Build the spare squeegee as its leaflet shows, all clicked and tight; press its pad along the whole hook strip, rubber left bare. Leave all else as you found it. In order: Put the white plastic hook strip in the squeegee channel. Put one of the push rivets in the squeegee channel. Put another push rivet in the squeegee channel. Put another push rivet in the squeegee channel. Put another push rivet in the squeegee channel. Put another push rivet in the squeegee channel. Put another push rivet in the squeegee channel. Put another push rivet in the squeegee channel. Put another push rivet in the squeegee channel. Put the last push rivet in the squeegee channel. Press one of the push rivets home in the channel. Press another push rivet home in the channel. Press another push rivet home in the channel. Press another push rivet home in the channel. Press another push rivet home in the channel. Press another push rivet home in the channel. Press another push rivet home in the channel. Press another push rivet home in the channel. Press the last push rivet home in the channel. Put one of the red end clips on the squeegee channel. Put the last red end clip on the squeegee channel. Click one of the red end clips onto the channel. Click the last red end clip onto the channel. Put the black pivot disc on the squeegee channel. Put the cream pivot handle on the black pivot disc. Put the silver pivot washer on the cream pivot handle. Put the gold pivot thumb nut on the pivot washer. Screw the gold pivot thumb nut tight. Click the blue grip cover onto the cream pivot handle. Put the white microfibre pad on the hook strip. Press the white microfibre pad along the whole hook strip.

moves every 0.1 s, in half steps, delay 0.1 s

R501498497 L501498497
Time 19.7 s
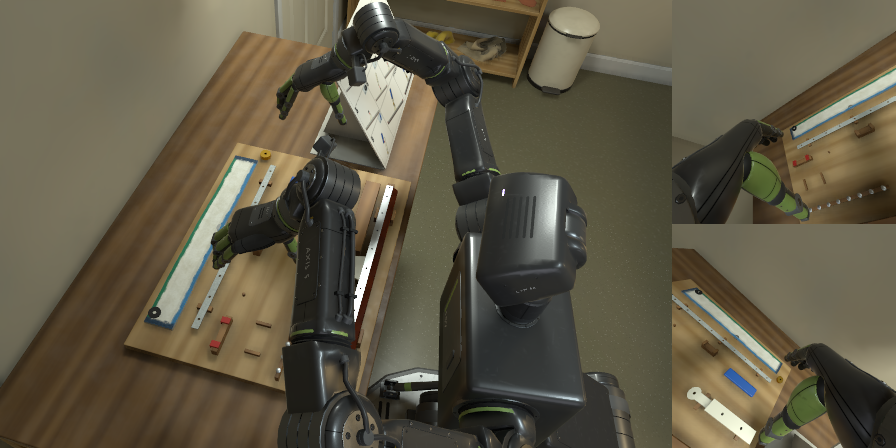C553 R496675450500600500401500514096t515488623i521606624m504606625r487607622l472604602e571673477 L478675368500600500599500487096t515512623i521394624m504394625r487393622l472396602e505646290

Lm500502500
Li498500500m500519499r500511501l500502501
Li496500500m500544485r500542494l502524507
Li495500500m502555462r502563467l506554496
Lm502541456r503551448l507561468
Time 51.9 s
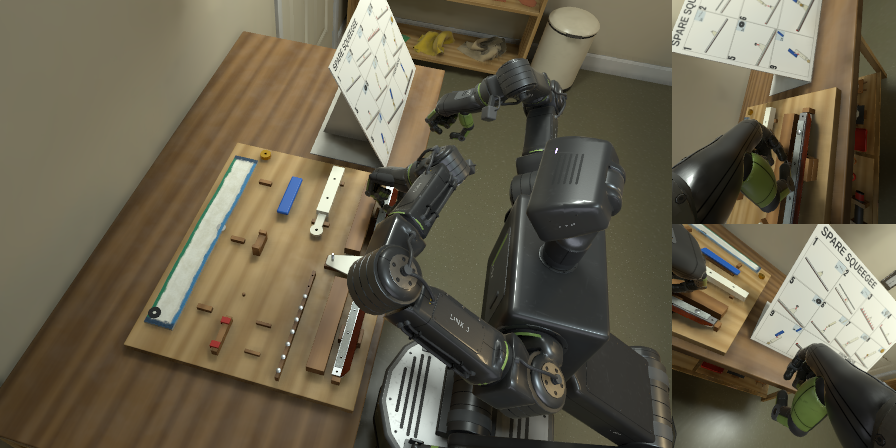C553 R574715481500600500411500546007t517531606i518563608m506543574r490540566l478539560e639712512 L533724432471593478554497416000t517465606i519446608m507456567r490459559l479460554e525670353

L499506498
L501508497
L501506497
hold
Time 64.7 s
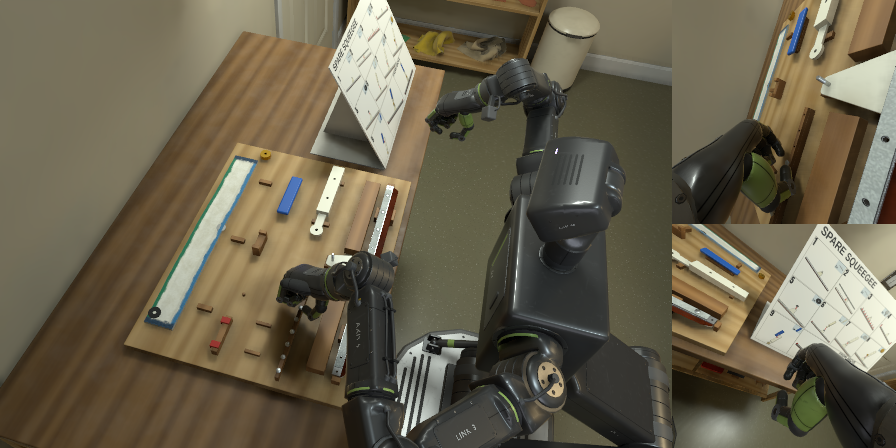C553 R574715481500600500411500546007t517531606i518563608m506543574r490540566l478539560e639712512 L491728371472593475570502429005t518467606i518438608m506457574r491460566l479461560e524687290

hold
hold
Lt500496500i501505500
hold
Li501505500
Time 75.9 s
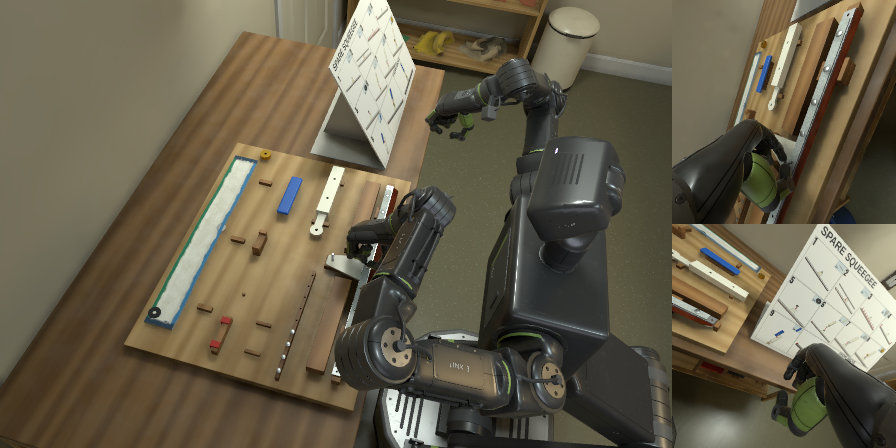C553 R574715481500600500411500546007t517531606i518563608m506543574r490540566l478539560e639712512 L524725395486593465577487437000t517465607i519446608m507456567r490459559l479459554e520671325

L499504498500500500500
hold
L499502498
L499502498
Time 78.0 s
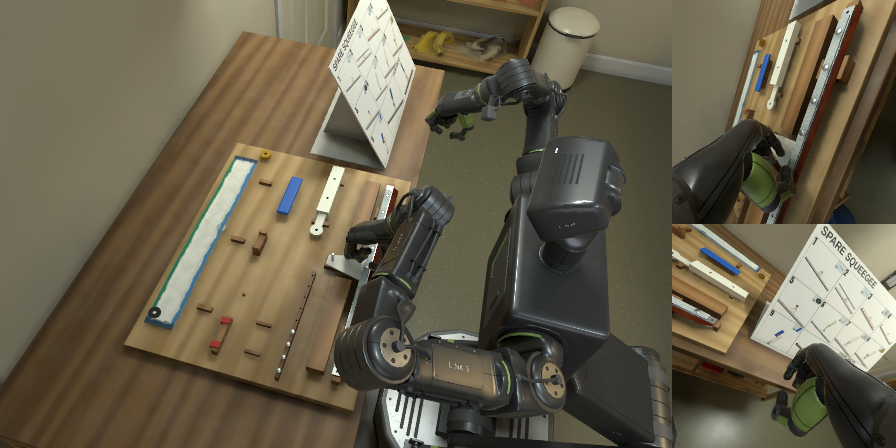C553 R574715481500600500411500546007t517531606i518563608m506543574r490540566l478539560e639712512 L523724394487593464577487437006t518468606i518438608m506456573r490460565l478460557e520671324

L435494433503494507500r500500501
L425500422506494508500l501501502e509528408
L423500421504494509500
L423500421504494509500l500501501
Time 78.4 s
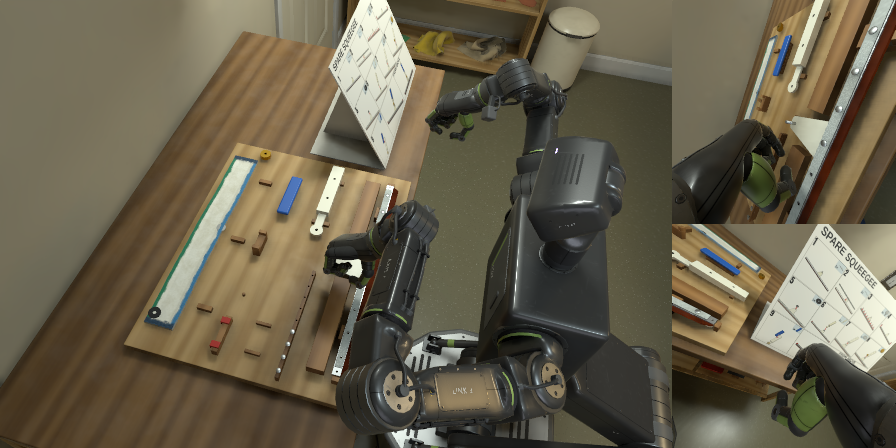C553 R574715481500600499411500546007t517531606i518563608m506543574r490540566l478539560e639712512 L511722382484593466579492440006t518468606i518438608m506456574r490460566l478460559e521675308

L424502422504494509500l500501500
L427502425504494509500
L436506436503494507500
L453514453502496505500e518524457
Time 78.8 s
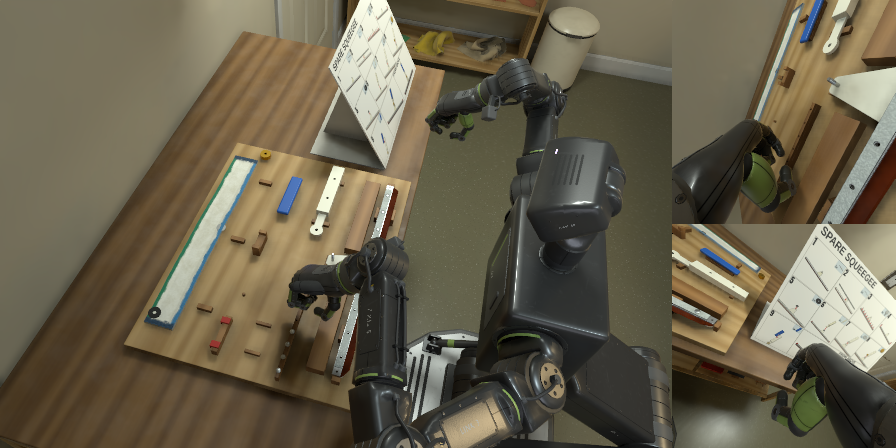C553 R574715481500600499411500546007t517531606i518563608m506543574r490540566l478539560e639712512 L495723365479593469582499443006t518468606i518438608m506456574r490460566l479461560e525684290

L472520471502498504500
L490524487
L499522498
L500512500
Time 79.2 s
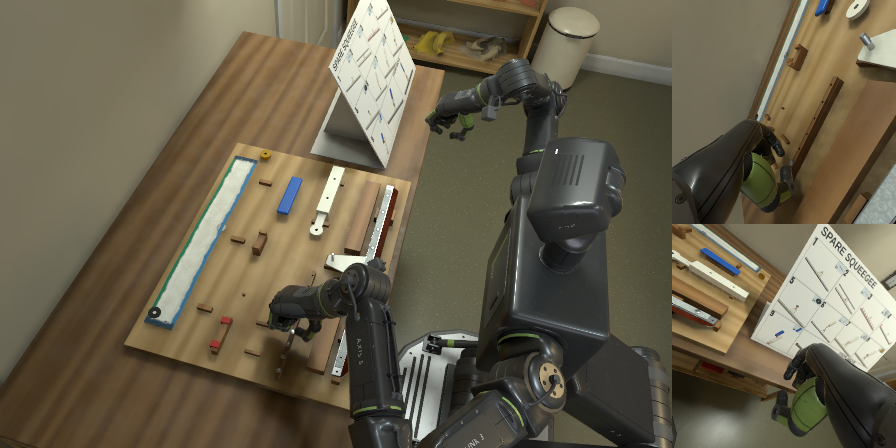C553 R574715481500600500411500546007t517531606i518563608m506543574r490540566l478539560e639712512 L488728358478593469583502445006t518468606i518438608m506456574r490460566l479461560e528689284

hold
hold
hold
Lt500495500i501505500
hold
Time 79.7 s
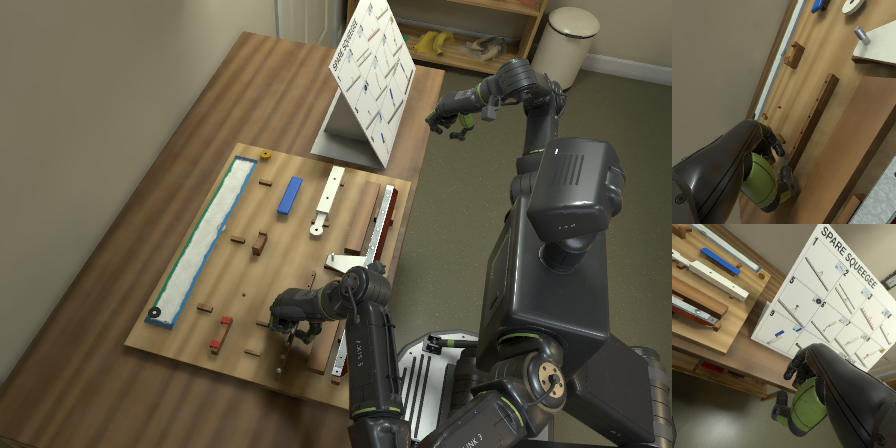C553 R574715481500600500411500546007t517531606i518563608m506543574r490540566l478539560e639712512 L488728359478592469583502445006t518468606i518438608m506456574r490460566l479461560e528689284

Li501506500
Li500506500
Lt500501500i500505500
Lt500502499i500501499
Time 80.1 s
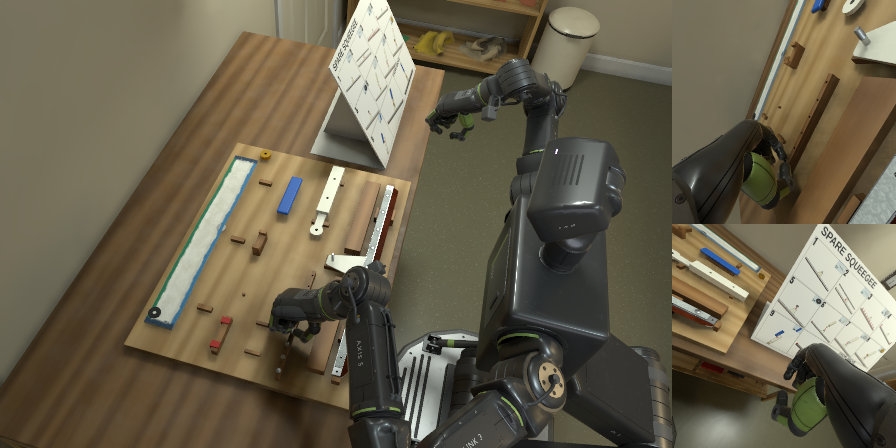C553 R574715481500600500411500546007t517531606i518563608m506543574r490540566l478539560e639712512 L488728359478592469583502445000t517464607i519445609m506456574r490460566l479461560e528689284

Lt501499498i501502498m500500498r500500498l500499498
L499500498t500499499m500500497r500500497l501500497
L499496498t500497499i500504498m500500497l501500497
L499488498m500500497r500500497l501500498
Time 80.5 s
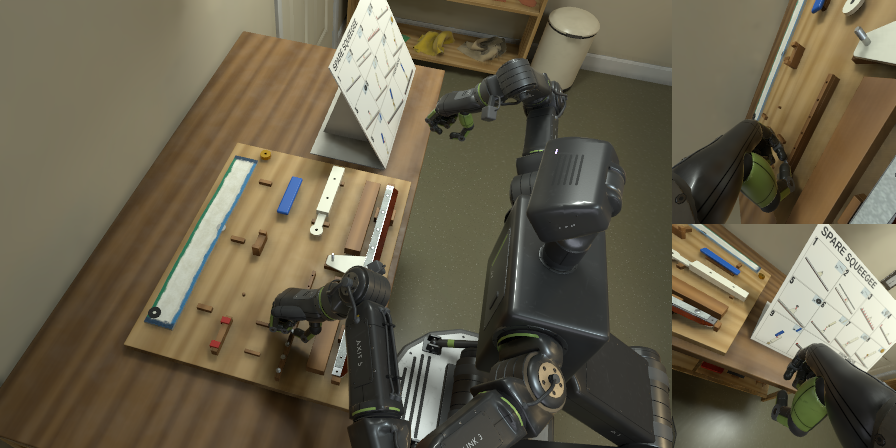C553 R574715481500600500411500546007t517531606i518563608m506543574r490540566l478539560e639712512 L488728359478593469583502445000t518465606i519446608m506456571r490460564l479461557e527689284

L500478500m500500497r500500497l500499498
L503470501m500500497
L516472512m500500497r499499498l500499498
L542482534499500498500
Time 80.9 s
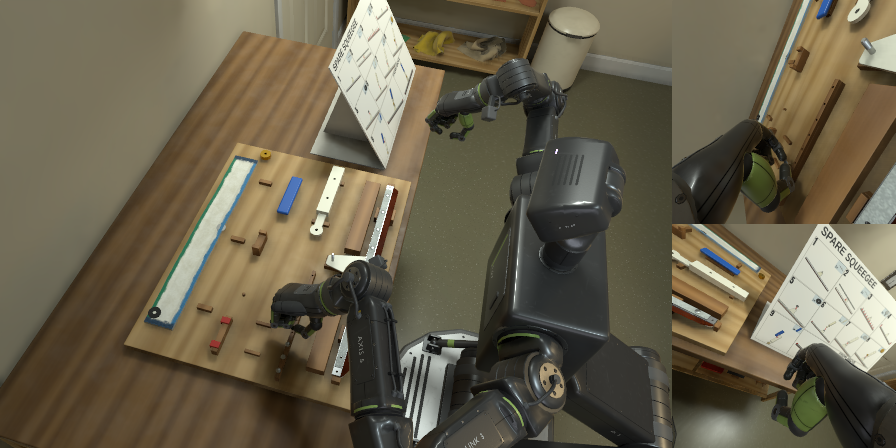C553 R574715481500600500411500546007t517531606i518563608m506543574r490540566l478539560e639712512 L489724359478593469583502445000t518465606i519446608m506456568r491460561l479460555e528687284

L562490551498500496500
L574494559498500496500r500499499e483456560
L578496562498500496500e486452567
L580496561499500494500
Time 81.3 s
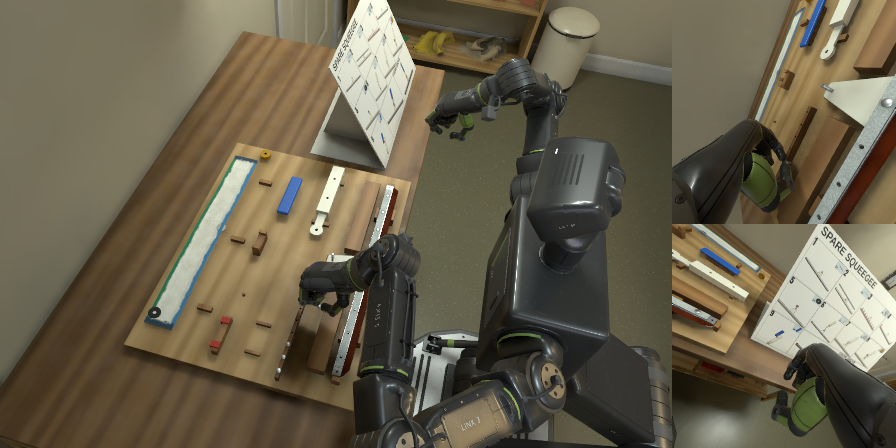C553 R574715481500600500411500546007t517531606i518563608m506543574r490540566l478539560e639712512 L502721370479593469583500445000t518465606i519446608m506456566r490459560l479460554e525680293

L573498555
L560498546498500496500
L543506531498500496500
L524516515
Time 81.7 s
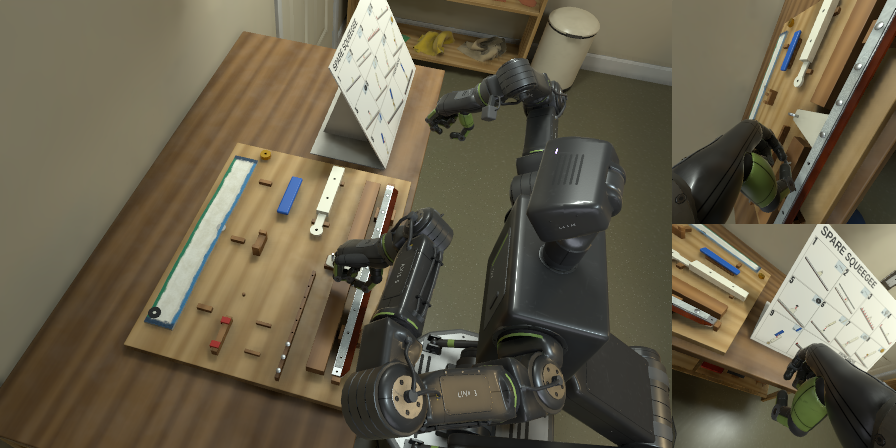C553 R574715481500600500411500546007t517531606i518563608m506543574r490540566l478539560e639712512 L517721382482593467583497445000t518465606i519446608m506456566r490458559l479460554e523672309

L512516503
L504508498
hold
hold
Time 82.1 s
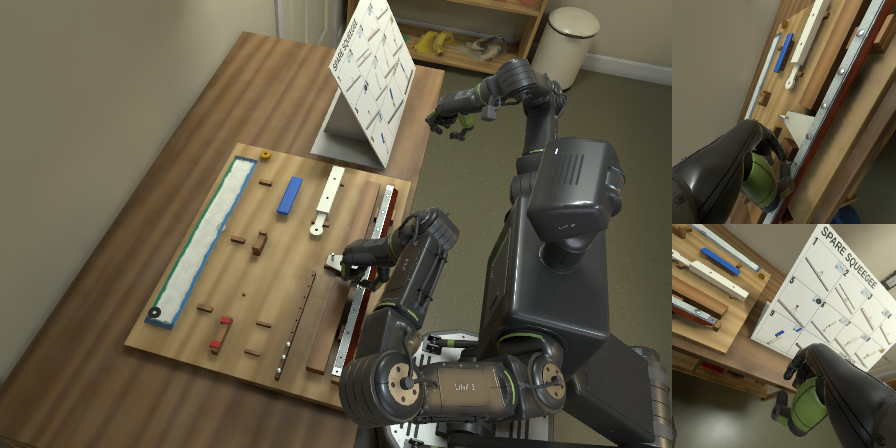C553 R574715481500600500411500546007t517531606i518563608m506543574r490540566l478539560e639712512 L520724383482593467583497445000t518465606i519446608m506456566r490458559l479460554e522672313

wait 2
L499502498499500494500
L501506497496500486500
L501508497494500487500
L501506497496500491500
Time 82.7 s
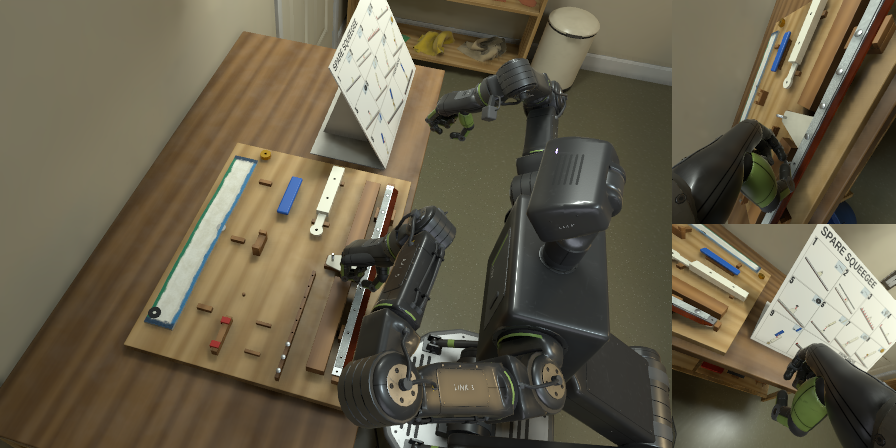C553 R574715481500600500411500546007t517531606i518563608m506543574r490540566l478539560e639712512 L520724383487593466583492445000t518465606i519446608m506456566r490458559l479460554e521673313

L499504498498500495500t500496498i500503499
L499502498
L499502498
L499504498
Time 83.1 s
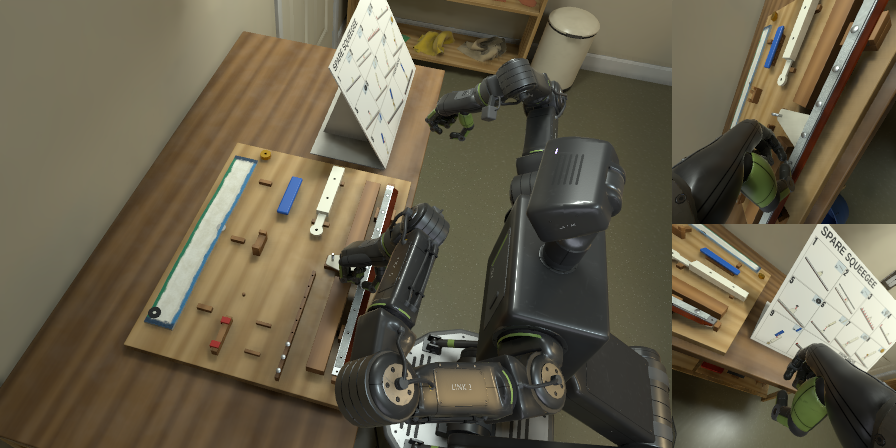C553 R574715481500600500411500546007t517531606i518563608m506543574r490540566l478539560e639712512 L520726383491593464583487445000t517465606i519446608m506456566r490458559l479460554e521673313

hold
L499502498
L499502498
L499502498
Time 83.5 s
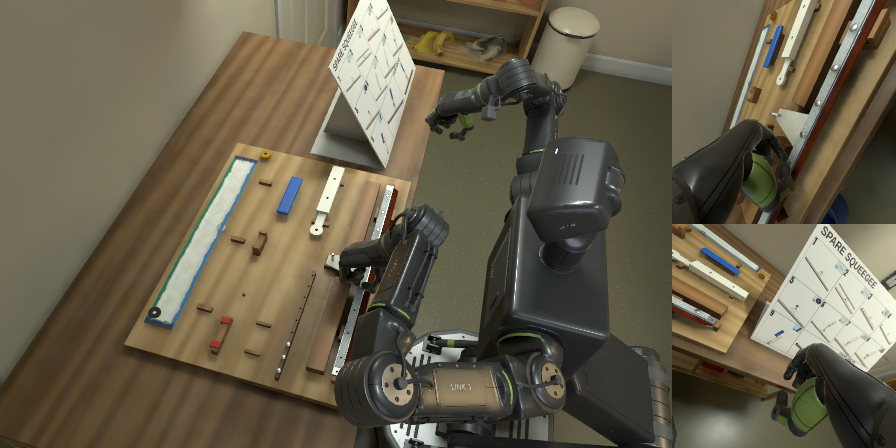C553 R574715481500600500411500546007t517531606i518563608m506543574r490540566l478539560e639712512 L520726383491593464583487445000t517465606i519446608m506456566r490458559l479460554e520674313

L499502498
hold
hold
hold
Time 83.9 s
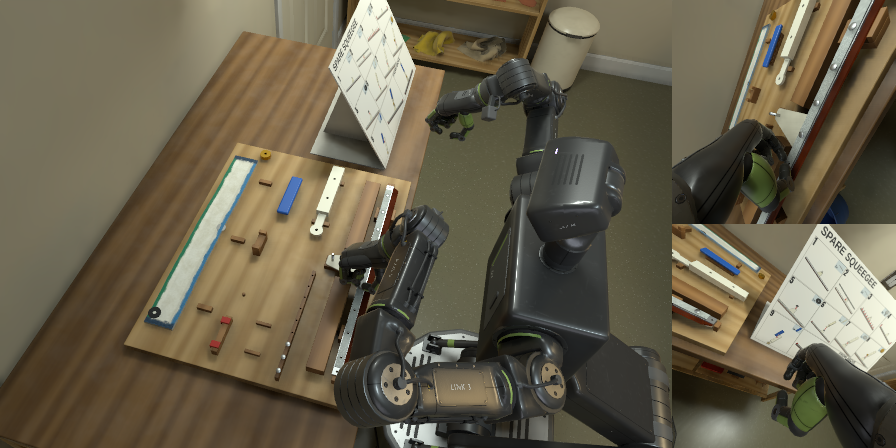C553 R574715481500600500411500546007t517531606i518563608m506543574r490540566l478539560e639712512 L520727383491593464583487445000t517465606i519446608m506456566r490458559l479460554e520674313

Lt500498499i500502499
Lt500500499i500501500
Lt500502500i500498500
Lt500505501i499495500
Lt500505501i499493500
Lt500501500i499494500m500500502r500501503l500501502
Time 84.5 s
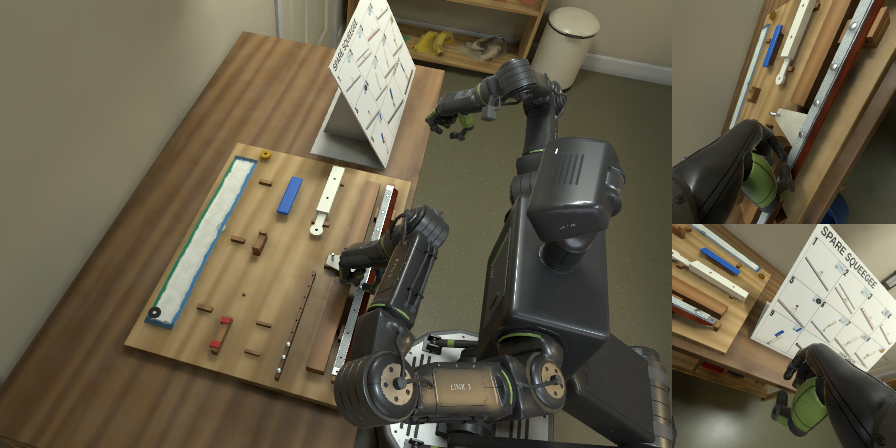C553 R574715481500600500411500546007t517531606i518563608m506543574r490540566l478539560e639712512 L520727383491593464583487445003t517468607i518443608m506456566r490458559l479460554e520674313

Lr500501505l500501504
Lm500500506
L499490498m500500506l500500503
L497474497m500500502r500500502
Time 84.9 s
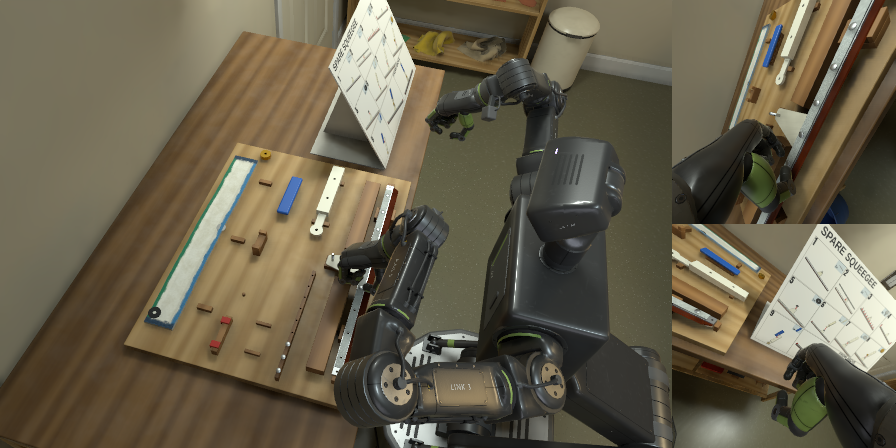C553 R574715481500600500411500546007t517531606i518563608m506543574r490540566l478539560e639712512 L520727383491593464583487445006t517468606i518438608m506456569r490459564l478461557e520674313

L481470482501498502500m500500502
L459482462502496505500l501500501e511504451
L437492443503494507500
L427498434502494510500m500500501
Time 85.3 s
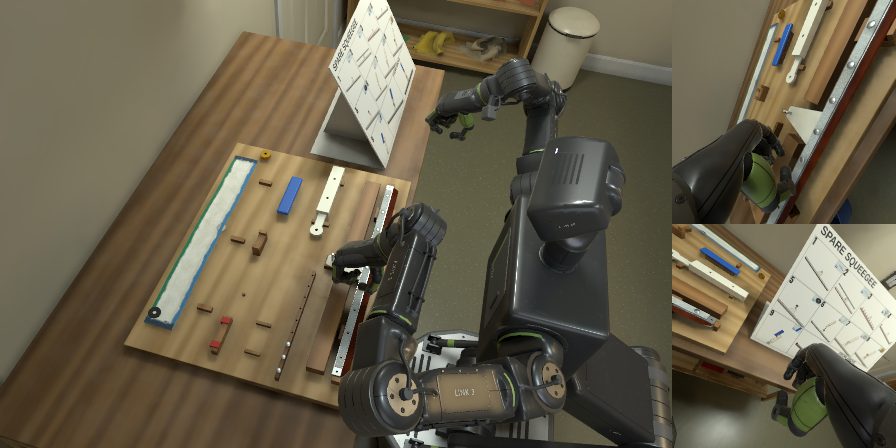C553 R574715481500600499411500546007t517531606i518563608m506543574r490540566l478539560e639712512 L514722377489593465584490447005t517468606i518438608m506457573r490460566l479461559e523675304

L422502430502494510500
L423502431502494510500
L426502432504492509500
L429500435504492509500e525530443
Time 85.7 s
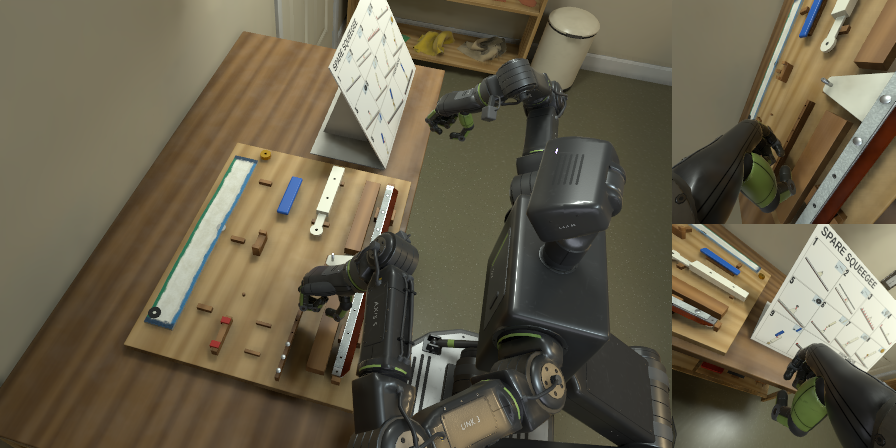C553 R574715481500600499411500546007t517531606i518563608m506543574r490540566l478539560e640712512 L500722365485593466587495450005t517468606i518438608m506457574r490459566l479461559e525681292

L441506446502496510500
L459514463501498506500
L478522479502498504500
L490526491
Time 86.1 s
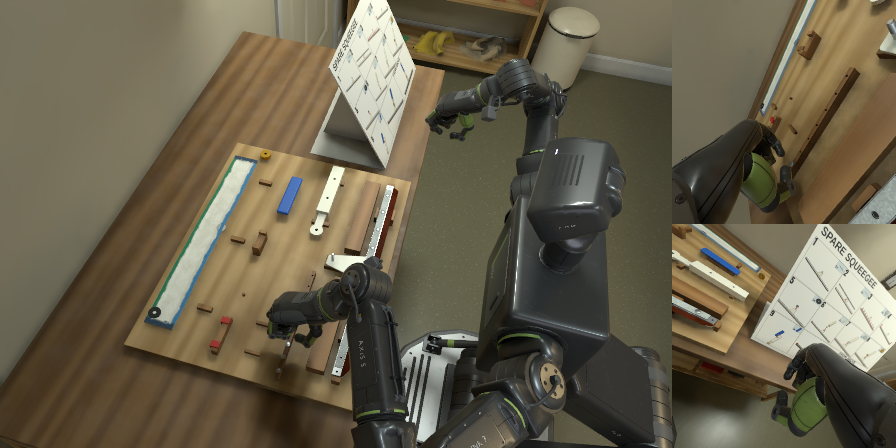C553 R574715480500600500411500546007t517531606i518563608m506543574r490540566l478539560e639712512 L487724353482593467589501453005t517468606i518438608m506457574r490459566l479461559e529688282

L497520499
L500510500
hold
hold
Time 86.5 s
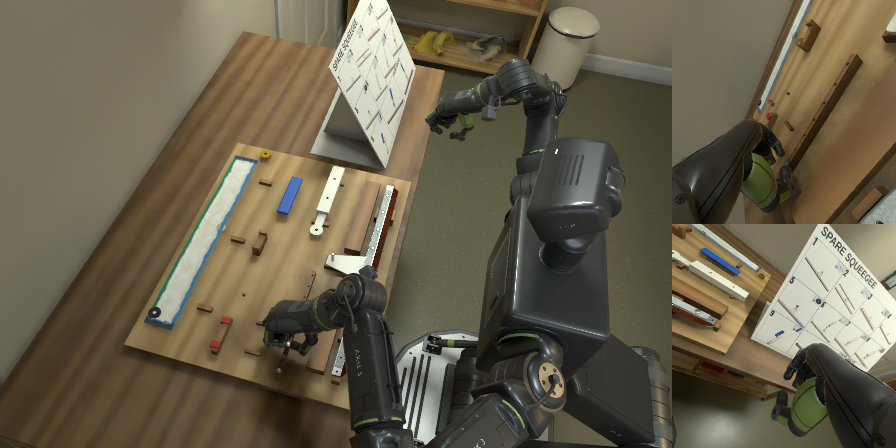C553 R574715481500600500411500546007t517531606i518563608m506543574r490540566l478539560e639712512 L486728352481593468589502454005t517468606i518438608m506457574r490459566l479461559e529690281

hold
L500498500t501495500i501506499
hold
Lt500496500
Li501505500
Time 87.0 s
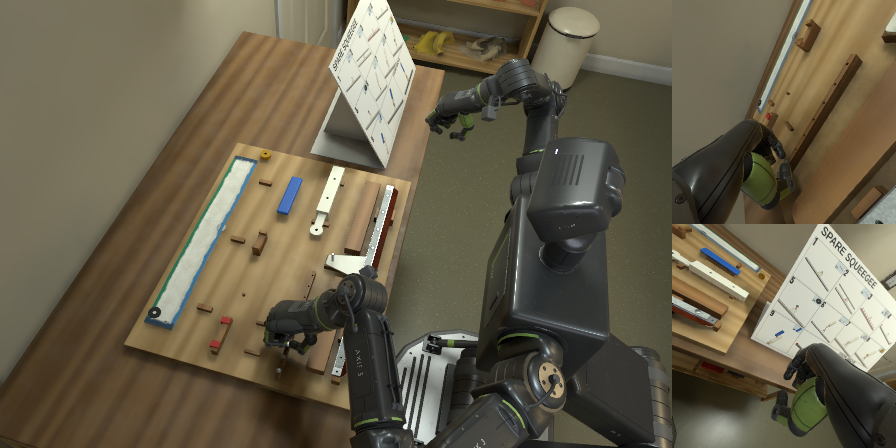C553 R574715481500600500411500546007t517531606i518563608m506543574r490540566l478539560e639712512 L486728352481593468589502454000t518464606i519443608m506457574r490459566l479461559e529690281

Lt500504500
Lt500503500i499500500
Lt500500499i500501499m500500499r500500499l500500499
Lt500498498i500501498m500500497r500500497l500500497
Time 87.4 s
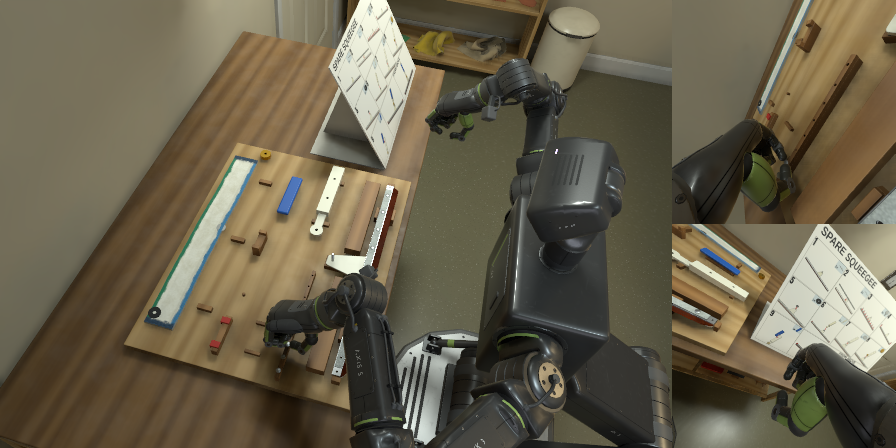C553 R574715481500600500411500546007t517531606i518563608m506543574r490540566l478539560e639712512 L486728352481593468589502454000t518466606i519445608m507457574r490459566l479461559e529690281

Lt500497499i500503499
Lt500497499m500500497r500500497
L499496498m500500497r500500497l500500498
L499488498m500500497l500499498
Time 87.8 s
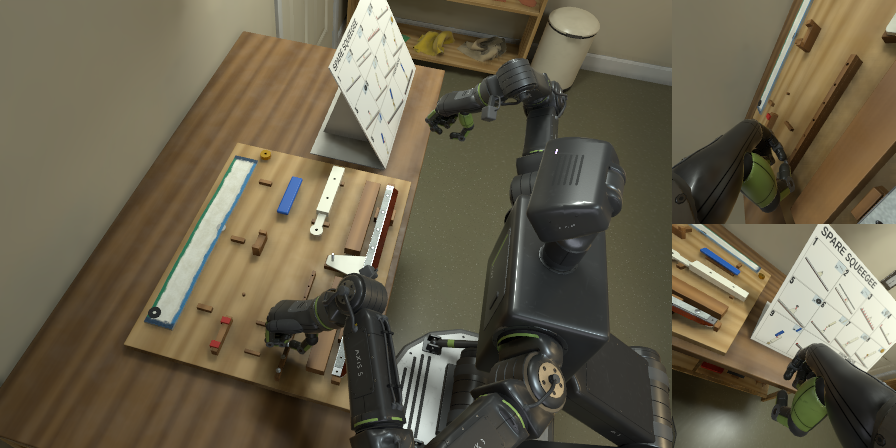C553 R574715481500600500411500546007t517531606i518563608m506543574r490540566l478539560e639712512 L486728352481593468589502454000t518465606i519446608m507456571r490460562l479461556e529690281

L503478501i501503498m500500497r500499498
L509468505r500499498l500499498
L528470518499500498500m500499498
L558482536498500496500e491466533
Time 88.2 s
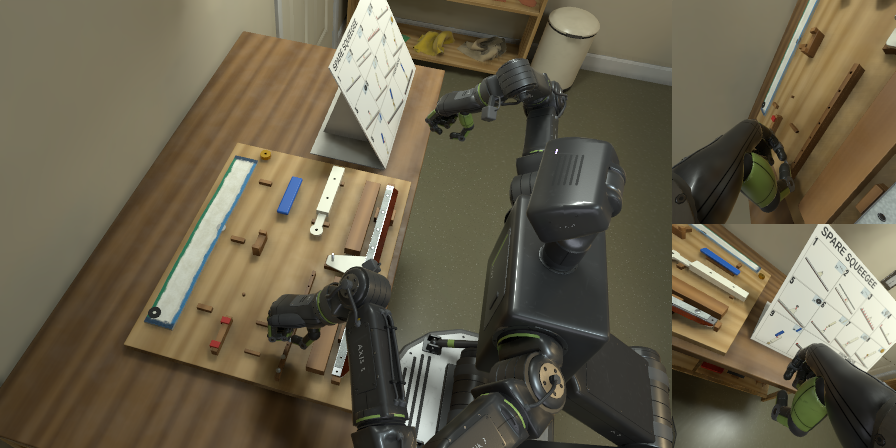C553 R574715480500600500411500546007t517531606i518563608m506543574r490540566l478539560e639712512 L489723354481593468589502454000t517465606i519446608m507456567r490459559l478459554e529687283

L580492552498500495500e486456548
L590494558498500495500
L586496556499500494500
L576498547499500494500
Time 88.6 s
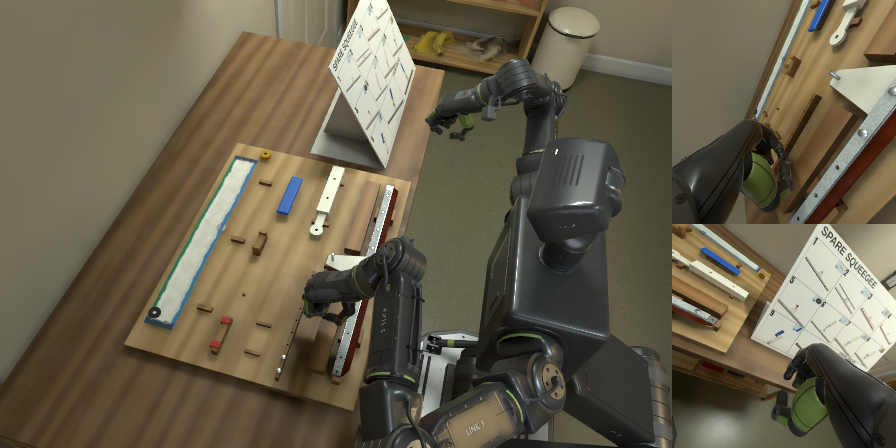C553 R574715481500600500411500546007t517531606i518563608m506543574r490540566l478539560e639712512 L505721364484593466589499454000t517465606i519446608m507455566r490459559l478459553e527680291

L557504534
L533514516
L515518504
hold
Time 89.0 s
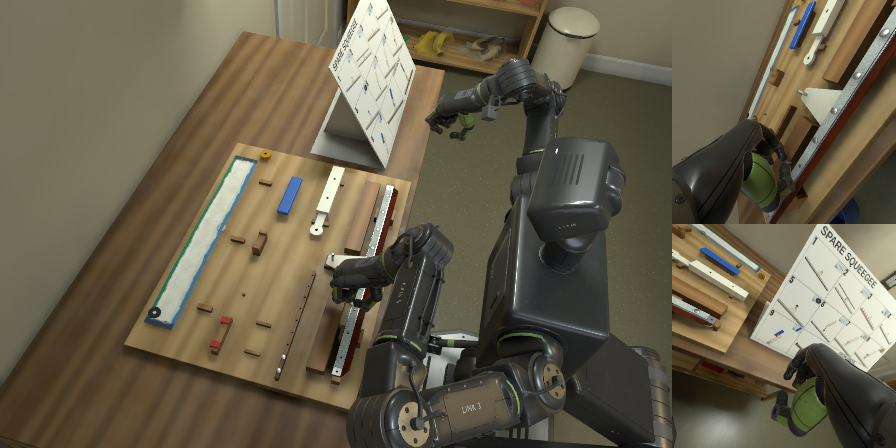C553 R574715481500600499411500546007t517531606i518563608m506543574r490540566l478539560e639712512 L516723371485593466589497454000t517465606i519446608m507455566r490459559l478459553e524675301

hold
hold
hold
L501502497
L503506497
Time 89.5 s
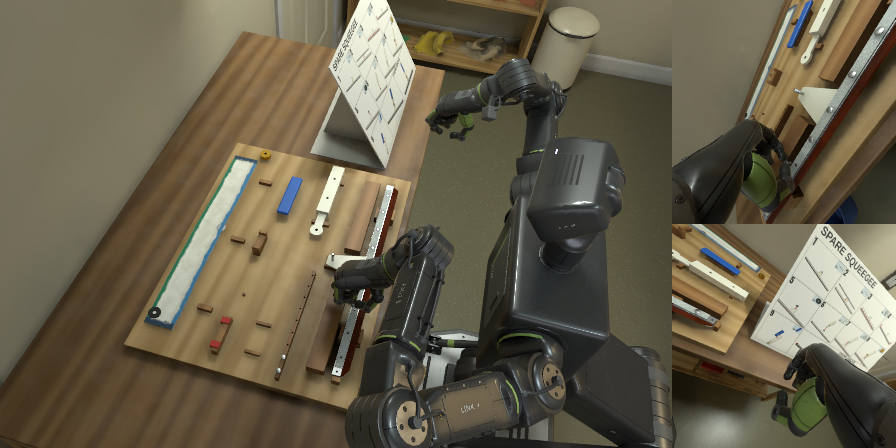C553 R574715481500600500411500546007t517531606i518563608m506543574r490540566l478539560e639712512 L516724371486593466589497454000t517465606i519446608m507455566r490459559l478459553e524675302

L502506495
L503506497
L501504497
L499504498
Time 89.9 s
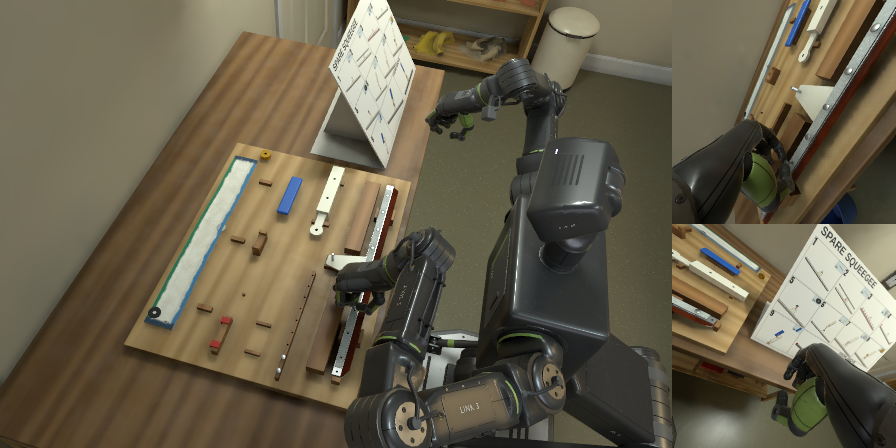C553 R574715481500600500411500546007t517531606i518563608m506543574r490540566l478539560e639712512 L517725370486593466589497454000t517465606i519446608m507455566r490459559l478459553e524675302

L499504498
L499504498
hold
L499502498
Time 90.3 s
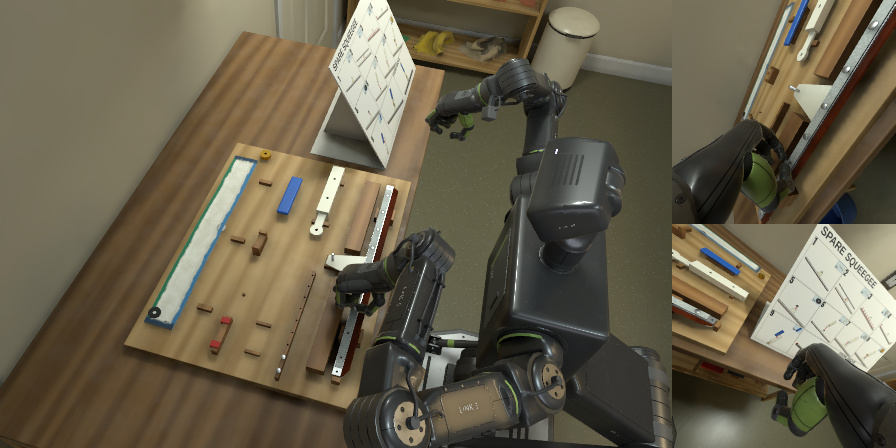C553 R574715481500600500411500546007t517531606i518563608m506543574r490540566l478539560e639712512 L517726370486593466589497454000t517465606i519446608m507455566r490459559l478459553e523676302

L499502498
L499502498
hold
hold
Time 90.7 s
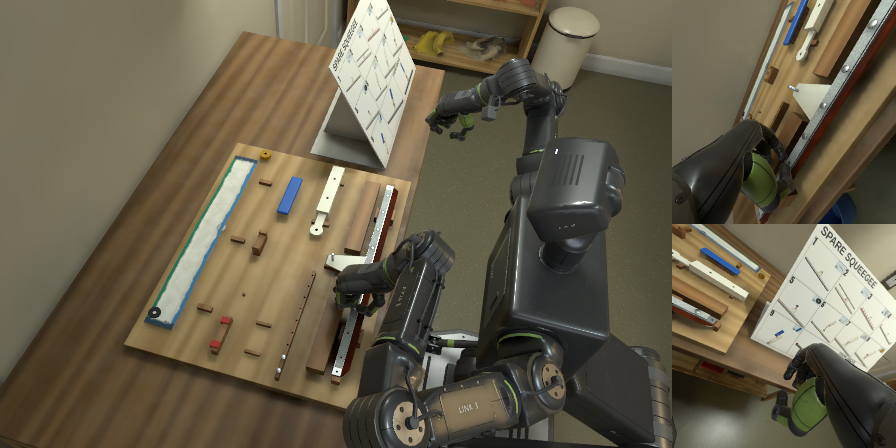C553 R574715481500600500411500546007t517531606i518563608m506543574r490540566l478539560e639712512 L517727370486593466589497454000t517465606i519446608m507455566r490459559l478459553e523676302

hold
L499502498
hold
L497502499
hold
L499500498
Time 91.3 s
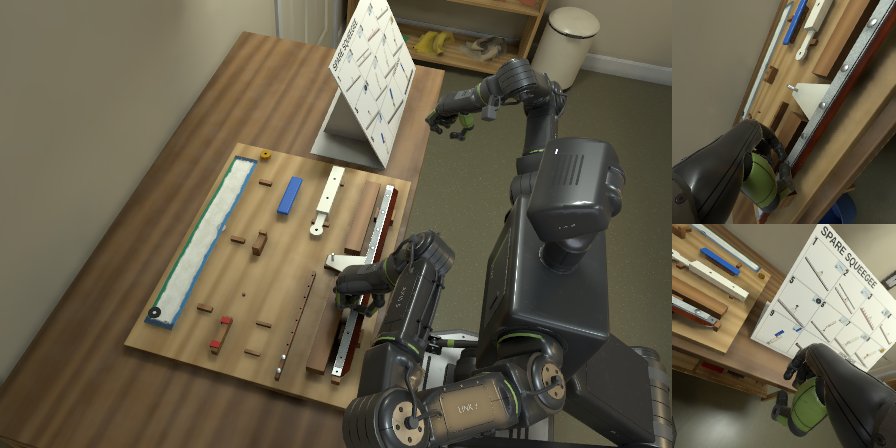C553 R574715481500600500411500546007t517531606i518563608m506543574r490540566l478539560e639712512 L517727370486593466589497454000t518464606i519447607m507455566r490459559l478459553e523676302

Lt500499500i500501500
Lt500505502i498490502m500501508r500502504l501502506
hold
Lt500505501m500501504r500502504
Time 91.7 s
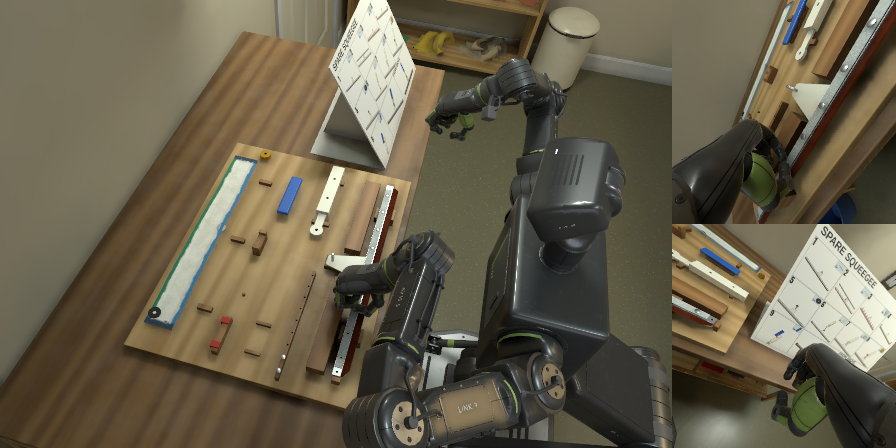C553 R574715481500600500411500546007t517531606i518563608m506543574r490540566l478539560e639712512 L517727370486593466589497454000t518464606i519443607m507457570r490460561l479461556e523676302

Lm499500502r500500502
L499496498r500500502
L496482495
L487468490500498500500r500499501
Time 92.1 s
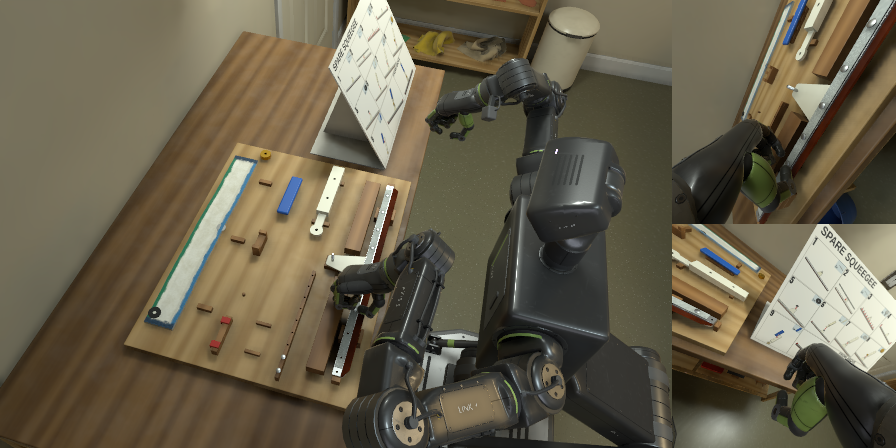C553 R574715481500600499411500546007t517531606i518563608m506543574r490540566l478539560e639712512 L517726370486593466589497454005t518468606i518438608m506457574r490461565l479461559e523676301

L460474470501496502500r500499501
L433490449501494502500e517524440
L416500435502492504500
L411500433501492506500
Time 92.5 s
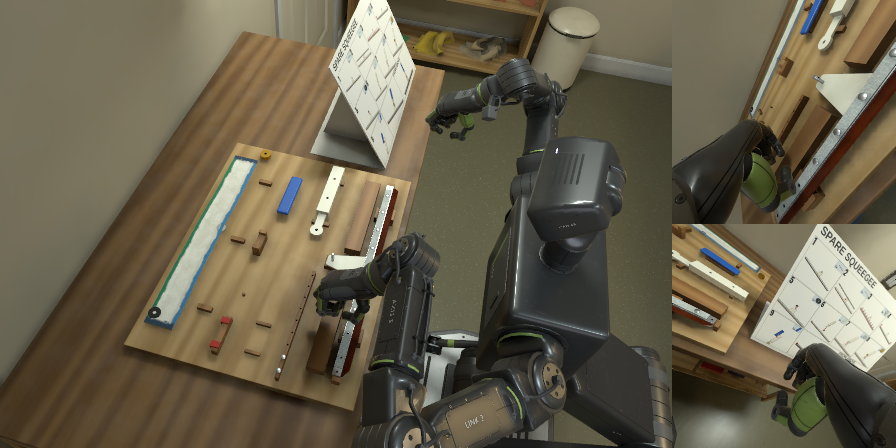C553 R574715481500600500411500546007t517531606i518563608m506543574r490540566l478539560e639712512 L507722363486593466590498457005t518468606i518438608m506457574r490460566l479461559e526678294

L411502433500492504500
L416502439500492504500
L434508451500494504500
L455516468500496504500
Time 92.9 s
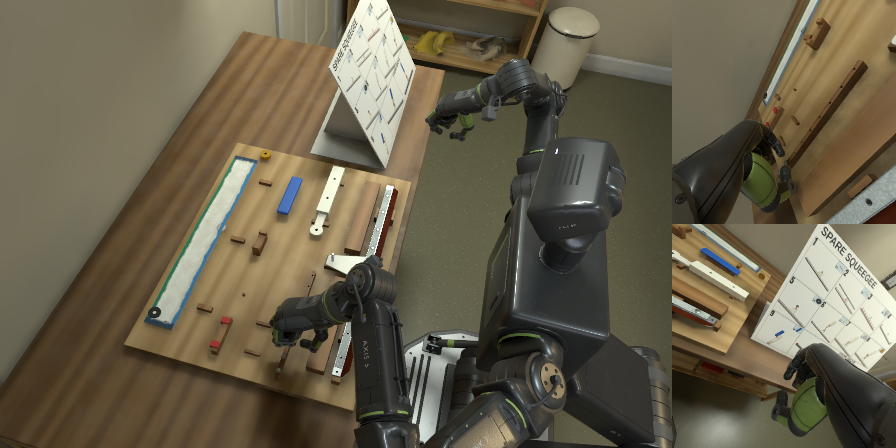C553 R574715480500600500411500546007t517531606i518563608m506543574r490540566l478539560e640712512 L489723349485593465593501462005t518468606i518438608m506457574r490460566l479461559e530687282

L477524484
L493526494
L499518498
L500506500
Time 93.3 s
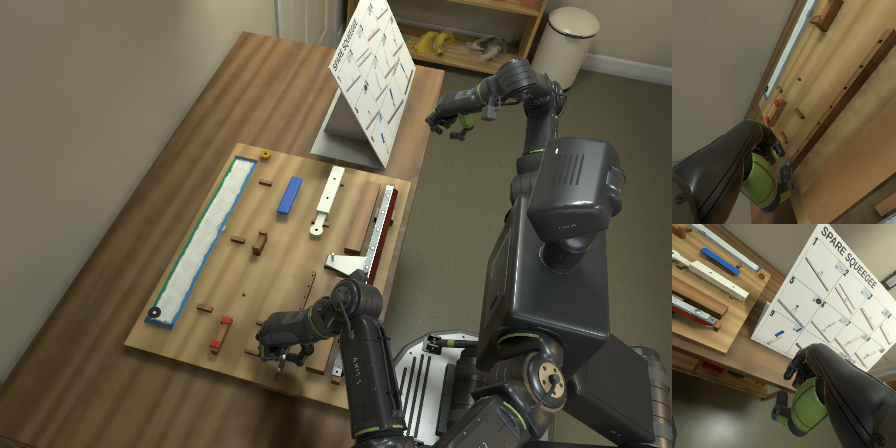C553 R574715481500600500411500546007t517531606i518563608m506543574r490540566l478539560e640712512 L485728346485592465593502463005t518468606i518438608m506457574r490460566l479461559e530691279

hold
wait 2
Lt500495500i501506500
hold
Li501506500
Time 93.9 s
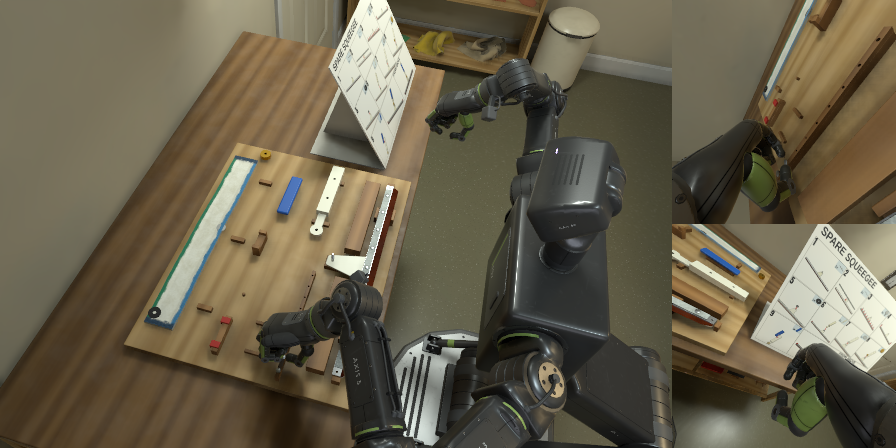C553 R574715480500600500411500546007t517531606i518563608m506543574r490540566l478539560e640712512 L485728346484592465593502463002t518466606i518441609m506457574r490460566l479461559e530691279

Li501506499
Lt500504500i500506499
Lt500501499i500502498m500500499
Lt500499498i500501498m500500497r500500497l500500498
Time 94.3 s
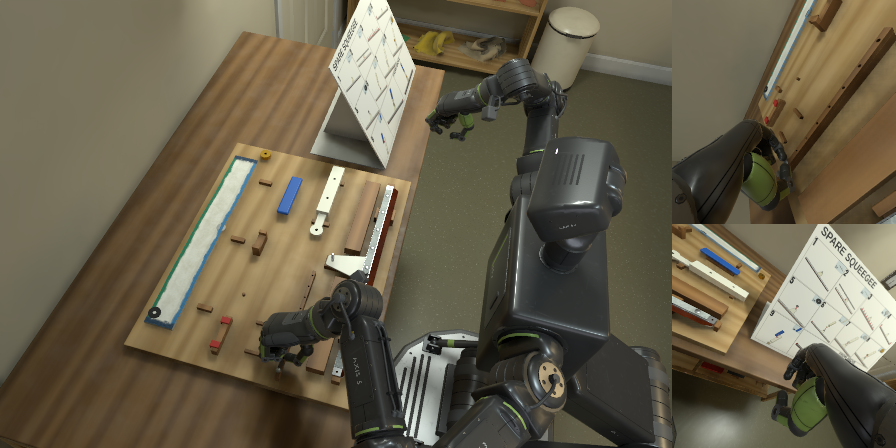C553 R574715481500600500411500546007t517531606i518563608m506543574r490540566l478539560e640712512 L485728346484592465593502463000t517466607i519446608m506457574r490460566l479461559e530691279

L499494498t500497498i500503498l500500497e504490500
L502484499m500500497r500500497
L503472501m500500497r500500497l501500497
L511468504m500500497l500499498
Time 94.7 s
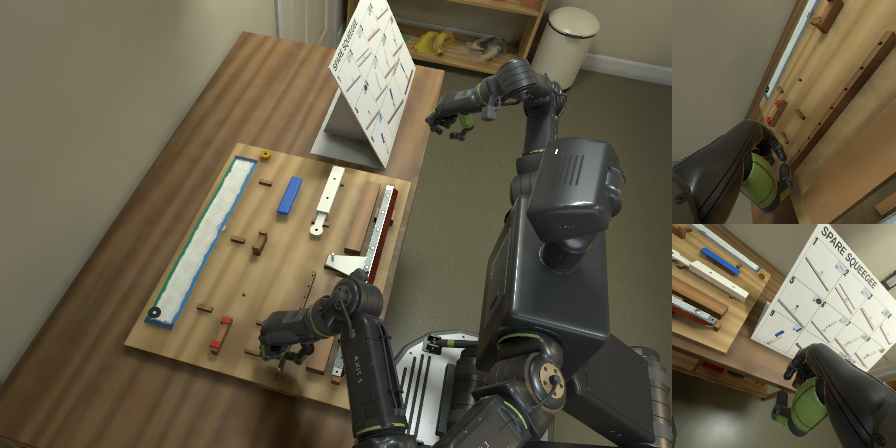C553 R574715481500600500411500546007t517531606i518563608m506543574r490540566l478539560e639712512 L485726346484592465593502463000t517465606i519446608m506457571r491460562l479461556e531690279

L538476516501500497500i501503498m500500497r499499498
L567486531500500496500l500499499
L584490541499500494500
L589494541499500494500m500499499r500499499l500499499
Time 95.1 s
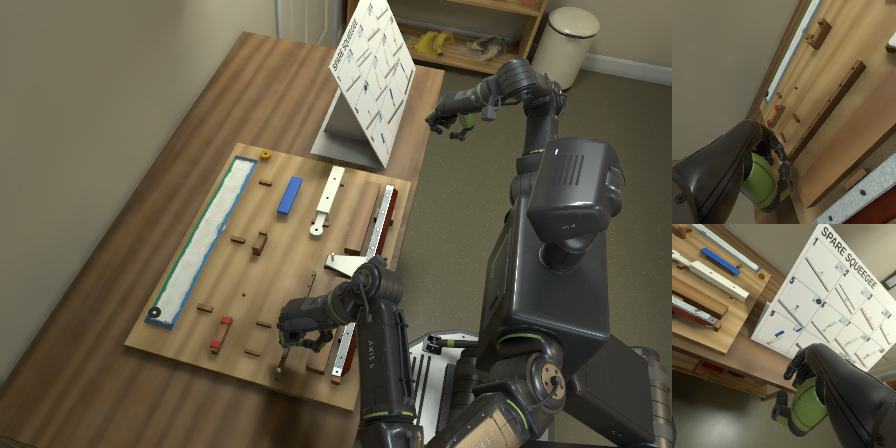C553 R574715480500600500411500546007t517531606i518563608m506543574r490540566l478539560e639712512 L495722351486593465593500463000t517465606i519446608m506457567r490459560l479460554e530686282

L580496537499500494500e491462539
L563500529
L540510517
L522520505
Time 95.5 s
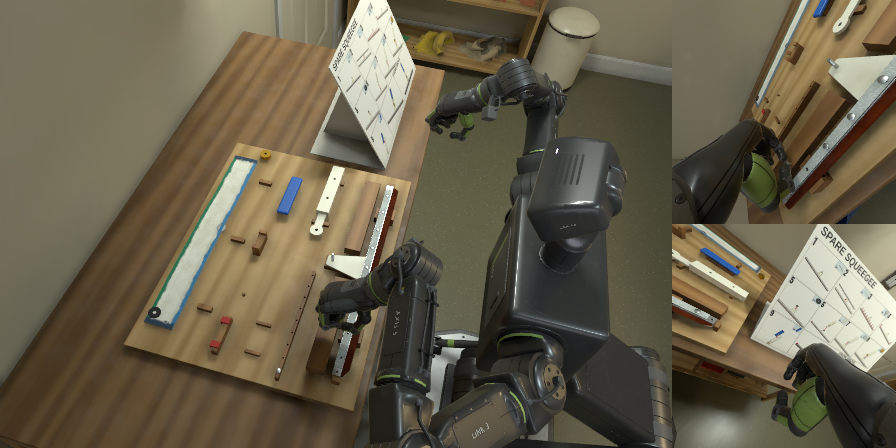C553 R574715481500600500411500546007t517531606i518563608m506543574r490540566l478539560e639712512 L511721358488593465593498463000t517465606i519446608m506456566r490459559l478459554e528679289

hold
L499504498501500497500
hold
hold
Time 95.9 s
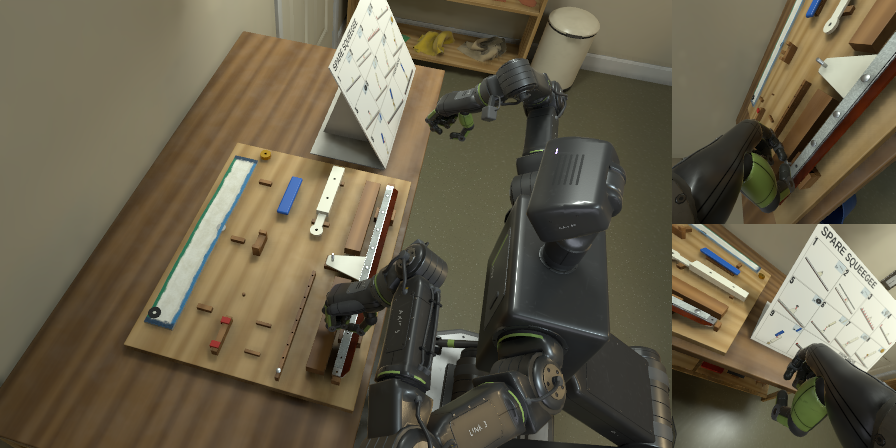C553 R574715481500600500411500546007t517531606i518563608m506543574r490540566l478539560e639712512 L513724359490593465593497463000t517465606i519446608m506456566r490459559l478459554e527679291

L501502497
L505506498
L505508498
L503506497
L501504497
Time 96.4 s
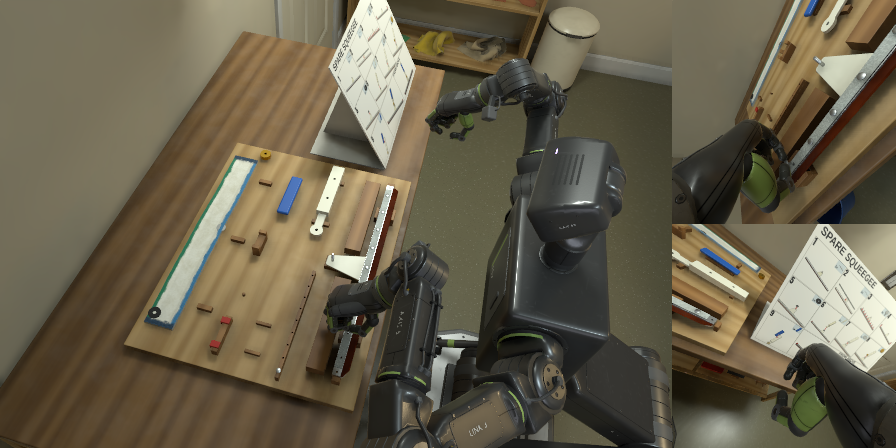C553 R574715481500600500411500546007t517531606i518563608m506543574r490540566l478539560e639712512 L514725358490593465593497463000t517465606i519446608m506456566r490459559l478459554e527679290

L499504498
hold
L499504498
hold
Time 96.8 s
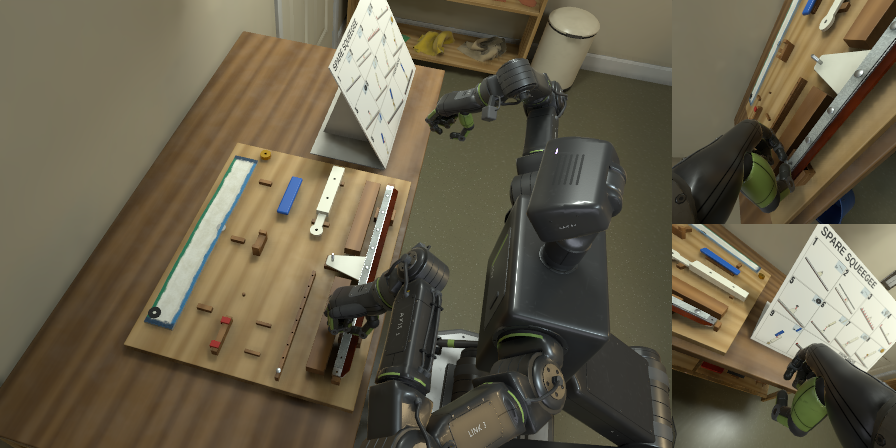C553 R574715481500600500411500546007t517531606i518563608m506543574r490540566l478539560e639712512 L514726358490593465593497463000t517465606i519446608m506456566r490459559l478459554e527679290

L499502498
L498502501
hold
L499502498
